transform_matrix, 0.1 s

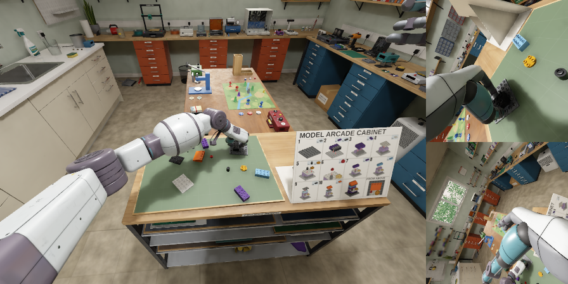R 517 -417 618, 72 69 -12, 61 -70 -38, 119, tips 21 -14 152, 30 130 154, 6 130 155. L 774 -179 40, 38 -7 -92, 14 99 -1, 14, tips 21 -32 153, 24 -77 154, 9 -56 79. Camera 138 -5 671, 73 -5 -69, -7 -100 0
right matrix: 0.342 0.608 0.716 0.517 -0.200 -0.698 0.688 -0.417 0.918 -0.379 -0.118 0.618; gripper: 0.119; thumb: 0.021 -0.014 0.152; index: 0.030 0.130 0.154; middle: 0.006 0.130 0.155
left matrix: -0.912 0.145 0.384 0.774 0.129 0.989 -0.066 -0.179 -0.389 -0.011 -0.921 0.040; gripper: 0.014; thumb: 0.021 -0.032 0.153; index: 0.024 -0.077 0.154; middle: 0.009 -0.056 0.079

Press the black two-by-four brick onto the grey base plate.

right matrix: 0.344 0.607 0.716 0.519 -0.200 -0.698 0.688 -0.417 0.917 -0.380 -0.118 0.617
left matrix: -0.916 0.145 0.375 0.775 0.126 0.989 -0.074 -0.179 -0.382 -0.020 -0.924 0.025; gripper: 0.000; thumb: 0.025 -0.066 0.141; index: 0.030 -0.045 0.141
